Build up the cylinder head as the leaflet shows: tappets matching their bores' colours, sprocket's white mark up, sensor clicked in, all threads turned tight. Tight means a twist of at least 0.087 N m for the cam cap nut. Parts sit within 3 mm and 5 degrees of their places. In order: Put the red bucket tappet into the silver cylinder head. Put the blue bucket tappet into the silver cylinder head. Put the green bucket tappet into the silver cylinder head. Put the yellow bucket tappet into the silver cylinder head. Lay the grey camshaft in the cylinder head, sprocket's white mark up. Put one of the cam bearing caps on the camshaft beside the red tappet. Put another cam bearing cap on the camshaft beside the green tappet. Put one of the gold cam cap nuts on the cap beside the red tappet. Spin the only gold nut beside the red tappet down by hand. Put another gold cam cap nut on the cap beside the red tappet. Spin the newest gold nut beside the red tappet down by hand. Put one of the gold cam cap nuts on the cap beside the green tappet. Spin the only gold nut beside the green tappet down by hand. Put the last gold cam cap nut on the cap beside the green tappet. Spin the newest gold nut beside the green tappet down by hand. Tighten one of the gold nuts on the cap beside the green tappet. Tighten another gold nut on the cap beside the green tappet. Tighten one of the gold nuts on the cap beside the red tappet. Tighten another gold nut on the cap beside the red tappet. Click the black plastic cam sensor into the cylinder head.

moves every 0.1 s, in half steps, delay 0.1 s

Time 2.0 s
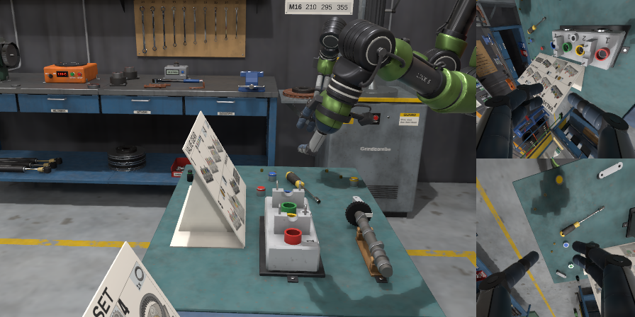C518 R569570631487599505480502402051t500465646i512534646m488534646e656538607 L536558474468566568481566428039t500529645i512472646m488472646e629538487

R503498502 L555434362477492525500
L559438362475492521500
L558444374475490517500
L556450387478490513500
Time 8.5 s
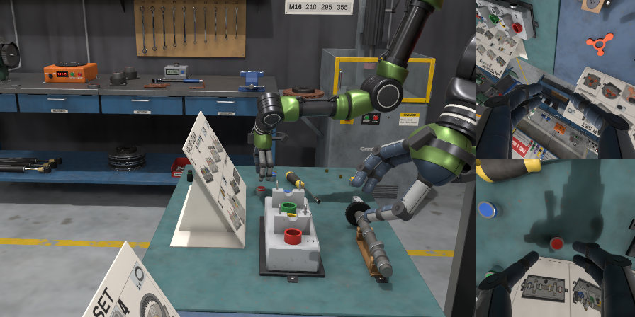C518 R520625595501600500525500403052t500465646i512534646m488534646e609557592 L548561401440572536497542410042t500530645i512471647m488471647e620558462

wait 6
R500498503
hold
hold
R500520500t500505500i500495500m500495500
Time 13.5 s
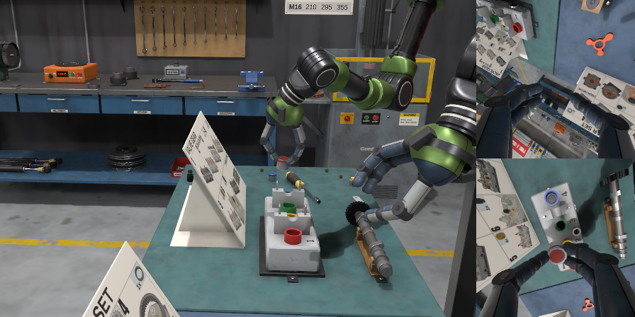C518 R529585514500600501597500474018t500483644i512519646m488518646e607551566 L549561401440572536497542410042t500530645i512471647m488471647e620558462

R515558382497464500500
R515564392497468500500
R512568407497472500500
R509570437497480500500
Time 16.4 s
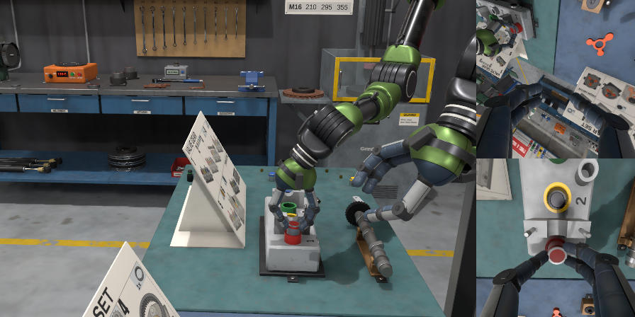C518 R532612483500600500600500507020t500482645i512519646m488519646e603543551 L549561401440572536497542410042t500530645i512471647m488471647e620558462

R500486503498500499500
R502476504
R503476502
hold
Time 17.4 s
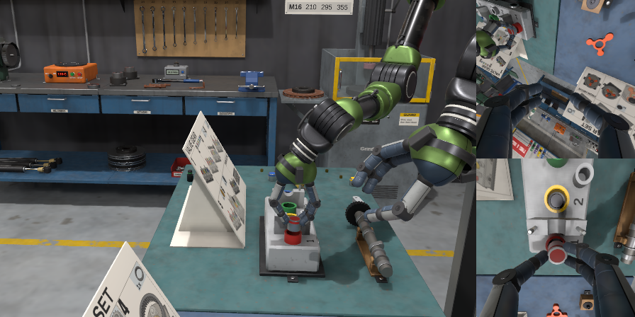C518 R532609483500600500600500507021t500482646i512520646m488519646e604543552 L549561401440572536497542410042t500530645i512471647m488471647e620558462

R500508500
R500508500
R502510501
R503508502
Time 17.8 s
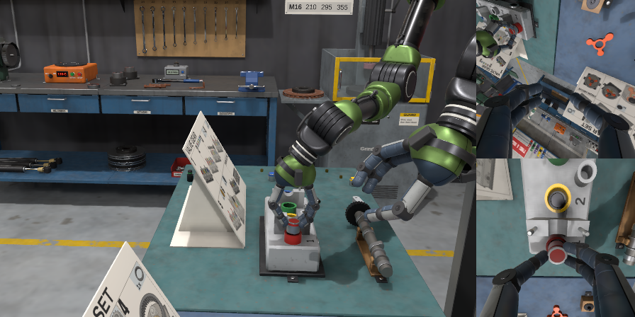C518 R532611483500600500600500507021t500482646i512520646m488519646e603543552 L549561401440572536497542410042t500530645i512471647m488471647e620558462

R503508502
R503510502
R502512501
R502510501
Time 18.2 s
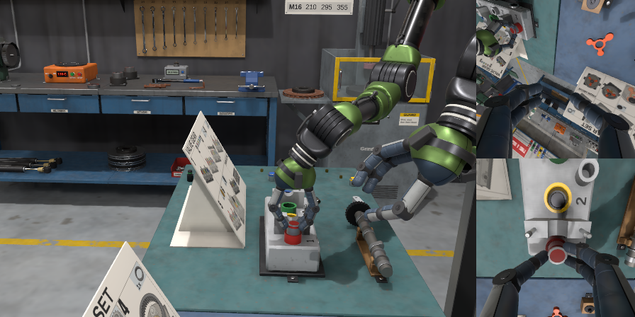C518 R532613483500600500600500507021t500482646i512520646m488519646e603543551 L549561401440572536497542410042t500530645i512471647m488471647e620558462

R502508501499500502500
R502506501
hold
R502502501
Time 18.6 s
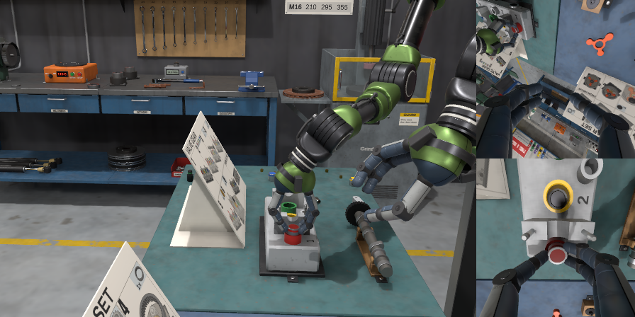C518 R532615483500600500600500507021t500482646i512520646m488519646e603542551 L549561401440572536497542410042t500530645i512471647m488471647e620558462

hold
hold
R502498501
hold
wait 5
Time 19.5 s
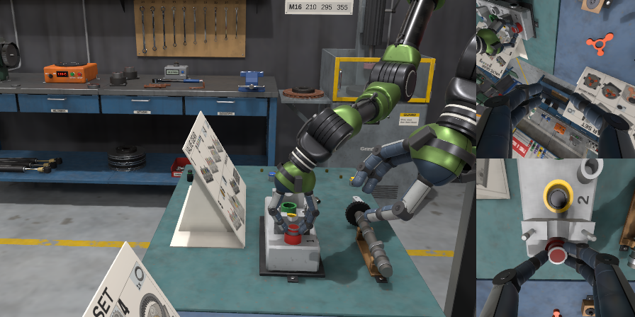C518 R532615483500600500600500507021t500482646i512520646m488519646e603542551 L549561401440572536497542410042t500530645i512471647m488471647e620558462

hold
Rt500510496i500491497m500491496
Rt500503499i500497499m500497499
Rt500499500i500501500m500501500
Rt500498500i500502500m500502500
Rt500497500i500503500m500503500
Rt500495500i500504500m500504500
Rt500486500i500514500m500513500
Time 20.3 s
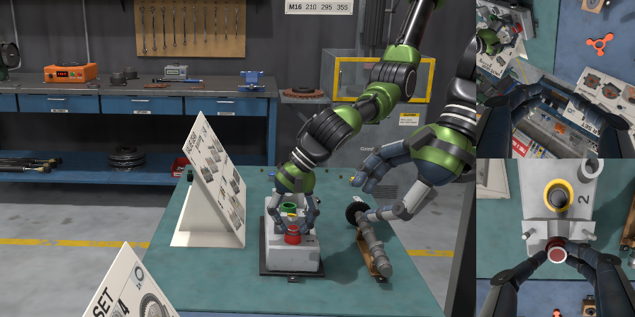C518 R532614483500600499600500507027t500479646i512523646m488522646e603542551 L549561401440572536497542410042t500530645i512471647m488471647e620558462

Rt500487500i500514500
Ri500508500m500509500
hold
hold
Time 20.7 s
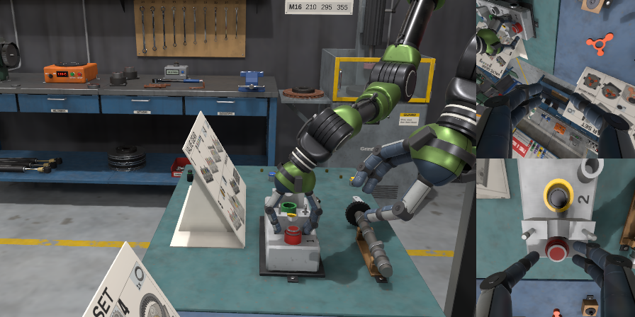C518 R532615483500600499600500507052t500465646i512535647m488533647e603542551 L549561401440572536497542410042t500530645i512471647m488471647e620558462

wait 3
R502492504
R502470504500502500500
R502444511500506500500
R502416531500512500500
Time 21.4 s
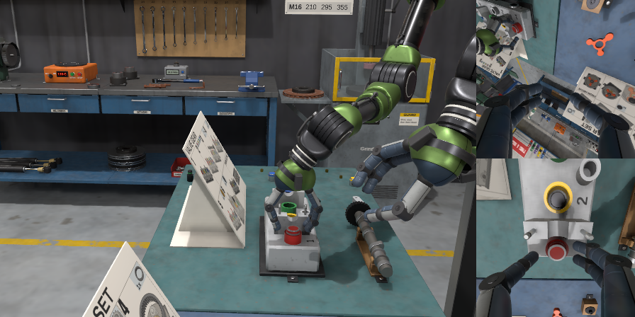C518 R532612483500600500600500506052t500465646i512534647m488534647e603543552 L549561401440572536497542410042t500530645i512471647m488471647e620558462

R502406558500520500500
R503410587500526500500
R502422606500530500500
R502436618501532498500
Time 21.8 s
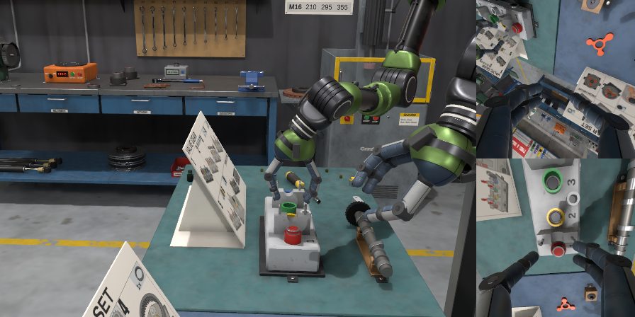C518 R532597494499600499600501494052t500465646i512534647m488534647e606547557 L549561401440572536497543410042t500530645i512471647m488471647e620558462

R503446624501534498500
R502454628501536498500
R501458630501536498500
R503462631503538500500
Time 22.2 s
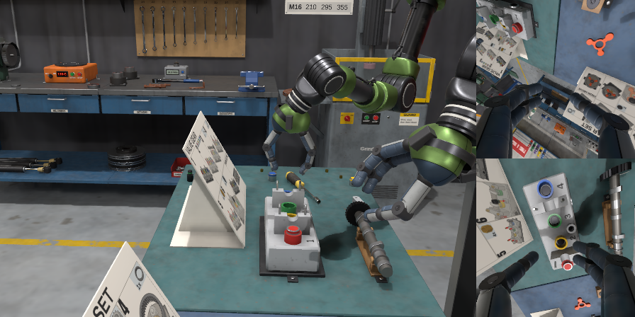C518 R532587515500600499597500474052t500465646i512534647m488534647e609553568 L549561401440572536497543410042t500530645i512471647m488471647e620558462

R501466633503540500500
R503474634503542500500
R502482636501542498500
R502492636501542498500
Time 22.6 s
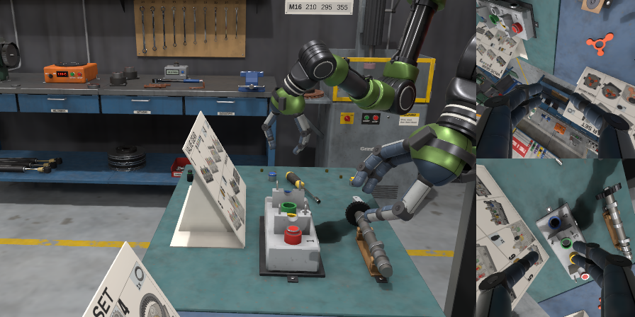C518 R532582538500600499588500452052t500465646i512534647m488534647e612556576 L549561401440572536497543410042t500530645i512471647m488471647e620558462

R502504636501544498500
R500516634502544501500
R501528633502542501500
R504540630502542501500
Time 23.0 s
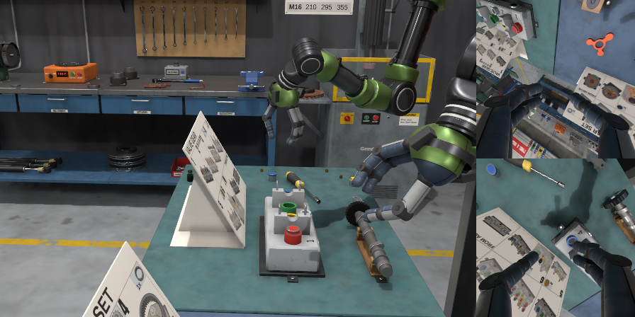C518 R531583561500600499572499431052t500465646i512534647m488534647e616559584 L549561401440572536497542410042t500530645i512471647m488471647e620558462

R503548624501542498500
R503558621501542498500
R500564617501540498500
R502570616502538501500
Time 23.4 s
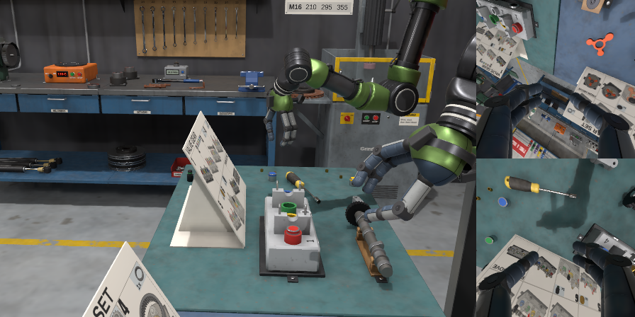C518 R531592582500600499553499415052t500465646i512534647m488534647e620560591 L549561401440572536497542410042t500530645i512471647m488471647e620558462

R503570614502538501500
R504572612502536501500
R504572612502534501500
R502574611502532501500
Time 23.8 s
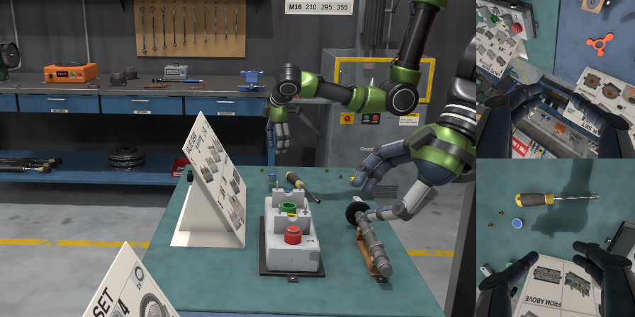C518 R531604602500600499532499405052t500465646i512534647m488534647e622561595 L549561401440572536497542410042t500530645i512471647m488471647e620558462

R502574611502532501500
R503572604502528501500
R503570594502524501500
R502566571502516501500
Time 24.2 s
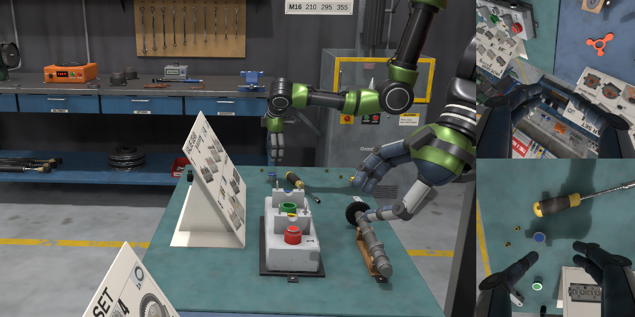C518 R531618621500600499514499401052t500465646i512534647m488534647e620561598 L549561401440572536497542410042t500530645i512471647m488471647e620558462

R500558550502510501500
R503536527
R503516512
hold
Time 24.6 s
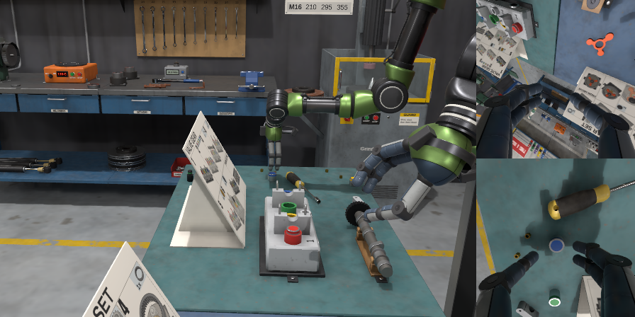C518 R531627629500600500508500400052t500465646i512534647m488534647e618560600 L548561401440572536497542410042t500530645i512471647m488471647e620558462

R502500501500500500500
hold
hold
R503518500t500505500i500495500m500495500
R503536500
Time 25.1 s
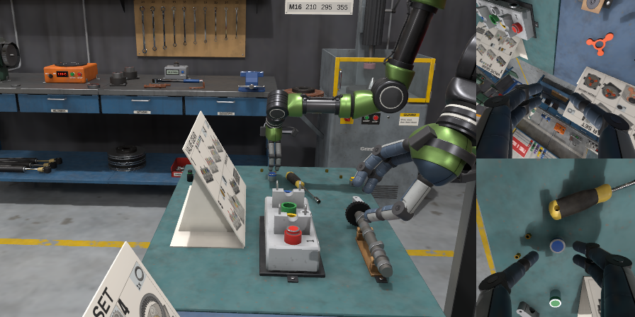C518 R531627629500600500508500400052t500465646i512534647m488534647e618560600 L549561401440572536497542410042t500530645i512471647m488471647e620558462

R503548500t500505500i500495500m500495500
R502542501t500506500i500495500m500495500
R502528501t500506500i500495500m500495500
Rt500506500i500495500m500495500
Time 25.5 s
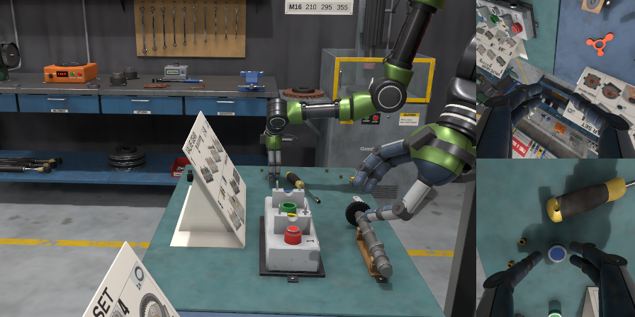C518 R531635629500600500508500400040t500472646i512528647m488528647e616560600 L549561401440572536497542410042t500530645i512471647m488471647e620558462

Rt500506500i500495500m500495500
Rt500506500i500495500m500495500
Rt500506500i500495500m500495500
Rt500506500i500495500m500495500
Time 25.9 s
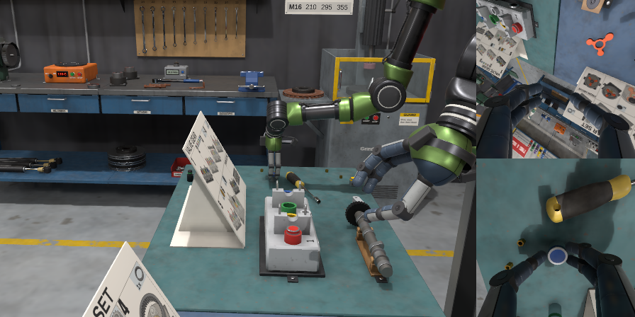C518 R531636629500600500508500400027t500479646i512523647m488522647e616560600 L549561401440572536497542410042t500530645i512471647m488471647e620558462

Rt500501500i500495500m500498500
Rt500505498i500497499m500497499
Rt500511495i500493497m500492497
Rt500517493i500489496m500488496
Ri500488495m500487495
